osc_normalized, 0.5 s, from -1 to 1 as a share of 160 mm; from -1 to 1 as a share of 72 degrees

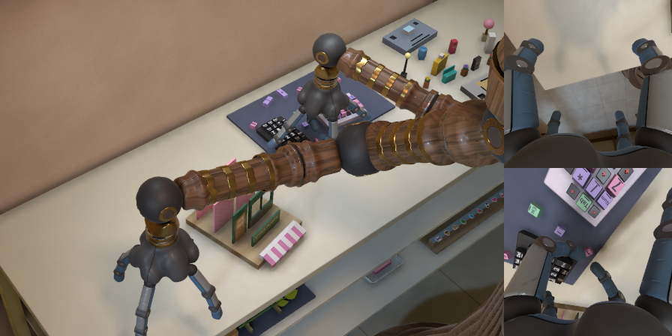R 538 -336 39, 0 0 -100, -73 68 0, 21, tips 0 -20 163, 146 0 158, 0 20 163, -143 0 161. L 630 358 157, 0 0 -100, 0 -100 0, 195, tips 0 110 179, 110 0 179, 0 -110 179, -110 0 179. Base. Camera 151 1156 1469, 25 -65 -72, -92 -39 3

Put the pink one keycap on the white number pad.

[0.004, -0.002, -0.123, 0.000, 0.000, 0.007, 0.85, 0.000, 0.028, 0.000, 0.000, 0.000, 0.000, 0.000, -0.020, 0.000, 0.006, 0.000, 0.005, 0.000, 0.000, 0.000, 0.000, 0.000, 0.000, -1.00, 0.000, 0.000, 0.000, 0.000, 0.000, 0.000, 0.000, 0.000, 0.000, 0.000, 0.000, 0.000, 0.000, 0.000, 0.000]
